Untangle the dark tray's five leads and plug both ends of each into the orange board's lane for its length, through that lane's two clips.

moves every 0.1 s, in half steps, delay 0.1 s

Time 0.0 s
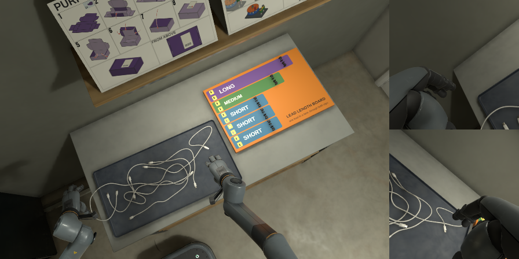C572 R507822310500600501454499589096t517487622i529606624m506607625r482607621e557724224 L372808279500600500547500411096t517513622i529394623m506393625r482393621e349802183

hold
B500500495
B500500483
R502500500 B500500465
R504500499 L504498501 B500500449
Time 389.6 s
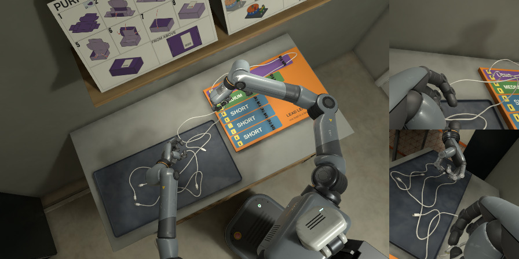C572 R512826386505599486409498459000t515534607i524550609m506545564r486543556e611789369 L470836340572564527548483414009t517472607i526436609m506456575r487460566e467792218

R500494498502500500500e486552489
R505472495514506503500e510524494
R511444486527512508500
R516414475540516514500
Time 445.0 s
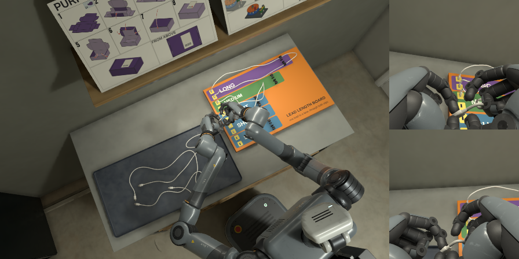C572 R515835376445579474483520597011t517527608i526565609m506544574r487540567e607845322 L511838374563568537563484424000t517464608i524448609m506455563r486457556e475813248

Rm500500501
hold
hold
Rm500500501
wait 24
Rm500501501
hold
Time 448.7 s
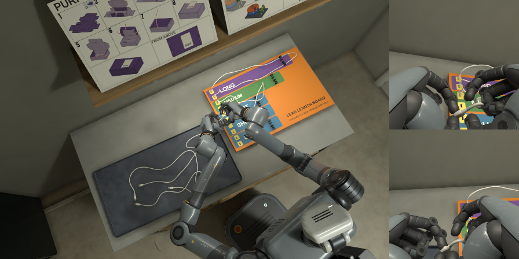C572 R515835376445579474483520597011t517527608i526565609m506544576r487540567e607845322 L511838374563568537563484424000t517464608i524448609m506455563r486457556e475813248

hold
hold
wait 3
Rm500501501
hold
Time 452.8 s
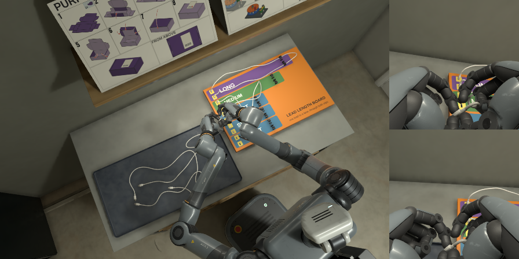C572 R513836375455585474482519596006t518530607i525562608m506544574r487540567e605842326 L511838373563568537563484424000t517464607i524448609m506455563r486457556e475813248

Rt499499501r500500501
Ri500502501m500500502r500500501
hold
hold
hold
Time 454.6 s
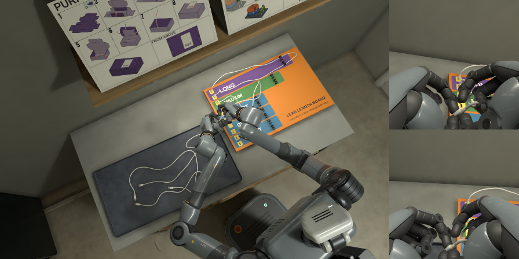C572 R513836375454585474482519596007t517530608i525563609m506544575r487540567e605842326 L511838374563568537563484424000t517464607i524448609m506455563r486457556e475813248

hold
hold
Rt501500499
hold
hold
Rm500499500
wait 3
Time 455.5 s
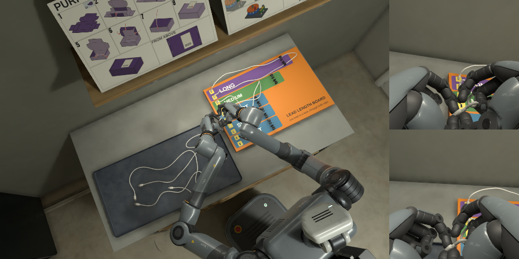C572 R513836375454585474482519596007t518530607i525563609m506543575r487540567e605842326 L511838374563568537563484424000t517464607i524448609m506455563r486457556e475813248

Rm500501500
hold
hold
hold
Rm500500501
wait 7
Rm500500501
hold
hold
hold
hold
hold
hold
R498502500t500501501i500499500
R498504500t500502500i500497499m500500499r500500499
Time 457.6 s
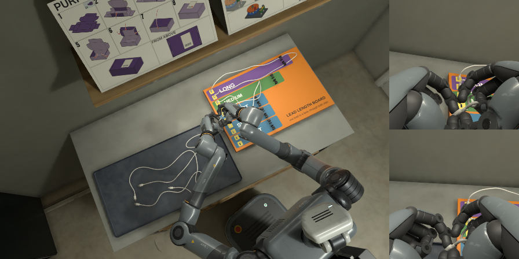C572 R513836375454585474482519596007t518530607i525563609m506544575r487540567e605842326 L511838374563568537563484424000t517464607i524448609m506455563r486457556e475813248

R498504500i500498500m500501500r500501500
Rt500504500i500495500m500501500r500500501
Rt500499500m500500501r500500501
Ri500495500
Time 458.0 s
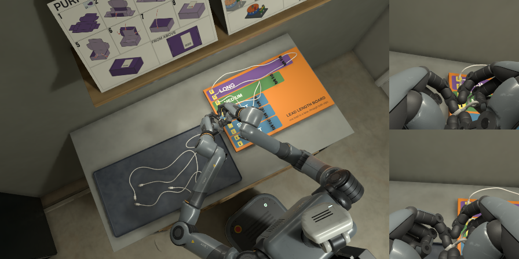C572 R513837375454585474482519596004t518531608i525560609m506544574r487541567e605842326 L511838374563568537563484424000t517464607i524448609m506455563r486457556e475813248

Ri500495500
Ri500495500
Ri500495500
Ri500495499
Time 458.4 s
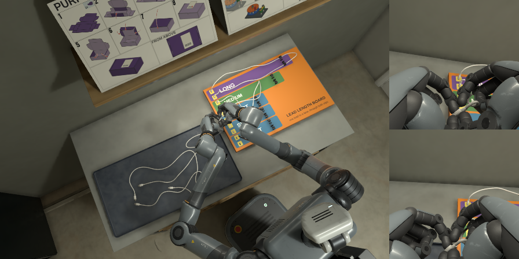C572 R513837375454585474482519596003t518530607i525554609m506544575r487540567e605842326 L511838373563568537563484424000t517464607i524448609m506455563r486457556e475813248

Ri500495499
Ri500495499
Ri500496499
Rt500505499r500500499
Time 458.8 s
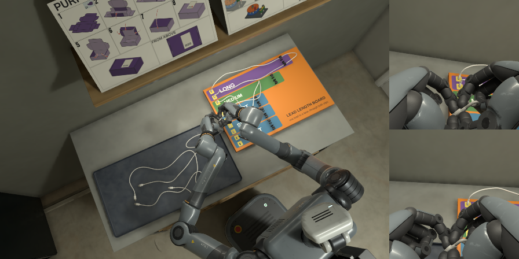C572 R513837375454585474482519596001t518530607i524550608m506544575r487540567e605842326 L511838373563568537563484424000t517464607i524448609m506455563r486457556e475813248

Rt501512496i499492495m500500497r500500497
Rt502518493i499487491
Rt503518492i499486489m500500497r500500497
Rt503518492i499485489m500500497r500500497
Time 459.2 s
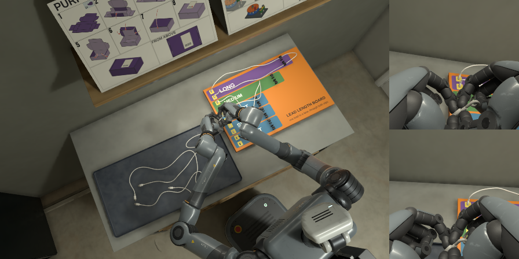C572 R513837375454585474482519596000t517532607i524549608m506544572r487540565e605842326 L511838373563568537563484424000t517464607i524448609m506455563r486457556e475813248

Rt503518491i499485488m500500497r500500497
Rm500500497r500500497
Ri499484488m500500497r500500497
hold
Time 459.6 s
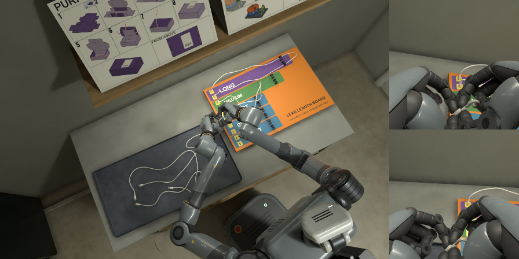C572 R513837375454585474482519596000t517532608i524549609m506544569r487540561e605842326 L511838373563568537563484424000t517464607i524448609m506455563r486457556e475813248

Rm500500497r500501497
hold
hold
Rt503519491m500500497r500501499
hold
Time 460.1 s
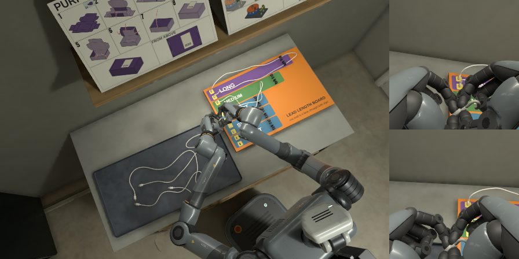C572 R513837375454585474482519596000t517532608i524549609m506544566r487541558e605842326 L511838373563568537563484424000t517464607i524448609m506455563r486457556e475813248

hold
Lt502494497i500506496
Lt499500500i500501500
Lt500501500i500499500
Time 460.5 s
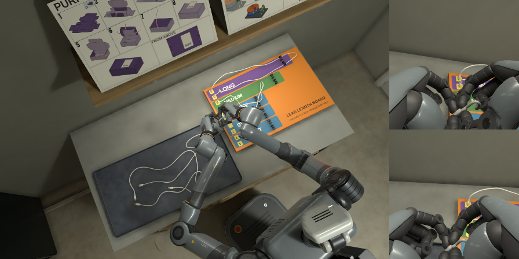C572 R513837375454585474482519596000t516533608i524549609m506544564r487542557e605842326 L511838373563568537563484424000t518464607i524448609m506455563r486457556e475813248

Lt500502500i500498500
Lt500502500i500498500
Lt500503500i500497500
Lt500509501i501488499m500501504r500502504
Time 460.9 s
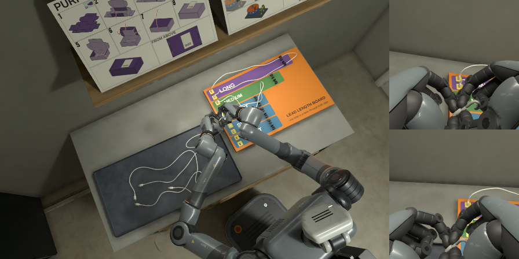C572 R513837375454585474482519596000t516533608i524549609m506544564r487542557e605842326 L511838373563568537563484424000t517466608i525446610m506455563r486457556e475813248

Lt500508501i501487499m500502507r500501505
Lt500505500i501488499m500501508r500501505
Li501493499m500500507r500501506
Li500501500m500500505r500501505
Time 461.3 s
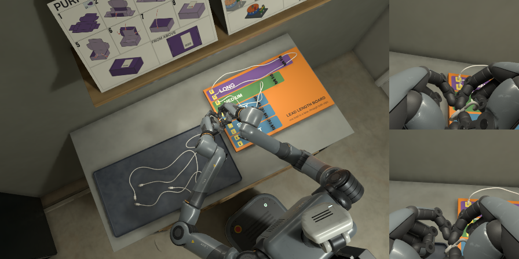C572 R513837375454585474482519596000t516533608i524549609m506544564r487542557e605842326 L511838374563568538563484424012t517473608i526433609m506457569r487458560e475813248

Lt501500499i500504500m500500503r500501504
Li499504501r500501502
hold
Lr500500501
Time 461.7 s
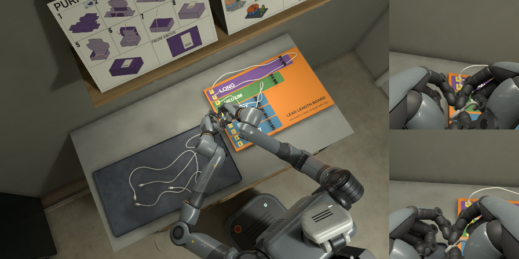C572 R513837375455585474482519596000t516533608i524549609m506544564r487542557e605842326 L511838374563568537563484424011t517473607i526435608m506456574r487460566e475813248

R509502506 L493492494i500501500e491490494
R522508520502498499500 L480478487t502501500e483480486
R524510528507484497500 L466472478t501500500
R510506527513464497500 L456478471500502500500t500498500
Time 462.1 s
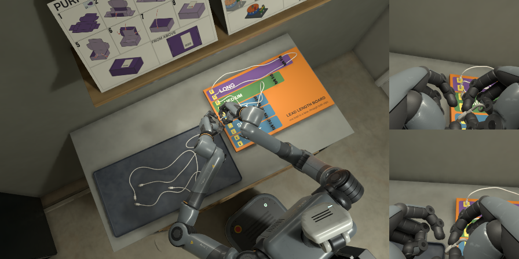C572 R514838376455585474482519596000t516533608i524549609m506544564r487542557e606842326 L510837373563568538563484424011t517473607i526436609m506456574r487460567e473811247

R496504524520448494500 L445496464500506498500
R490506526522444495500 L432514459501510496500
R489504528522442495500 L425528453501512496500
R489504528522442495500 L423530451501512496500
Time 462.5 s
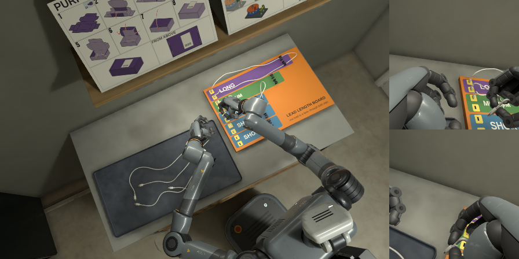C572 R516839382466590472454510588000t516533608i524549609m506544564r487542557e611839333 L499834366564567536560484422009t518472607i526436609m506456574r487460567e469807238

R489504528524442495500 L427530452501512496500
R487506528524442495500 L431530455501512496500
R489506528522442493500 L439526463500512498500
R492506527522440493500 L453520472500510498500
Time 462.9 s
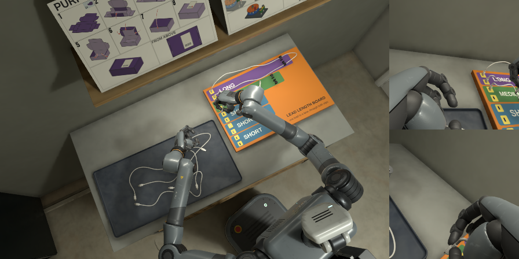C572 R514841389483596477418499557000t516533608i524549609m506544564r487542557e611831342 L481841354570565530552483416009t518472607i526436609m506456574r487460567e466805228

R492508525522440495500 L474512481
R493510521522442495500 L490504491
R494510517522444495500
R495512513522448495500
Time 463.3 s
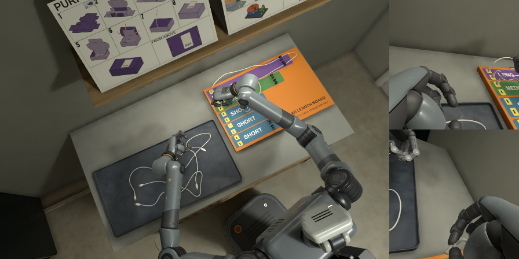C572 R513843395495599488401497515000t516533608i524549609m506544564r487542557e607822349 L474844350572564527548483414009t518472607i526436609m506456574r487460567e466805226

R496520516515464497500
R496536518506484499500
R498546516
R504550511
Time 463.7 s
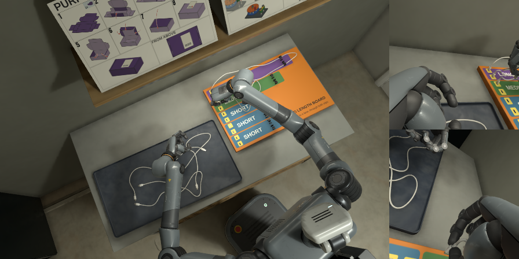C572 R512848399499600498401499488000t516533608i524549609m506544564r487542557e603818352 L474844350572564527548483414009t518472607i526436609m506456574r487460567e466805226

R505550505
R506548501
R504534501
hold
